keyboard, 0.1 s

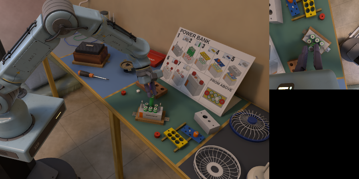R 67 593 699, 28 87 -41, -82 -1 -57, 17. Base. Camera 725, 0 63 78, 100 0 0

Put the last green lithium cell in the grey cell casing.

> x3
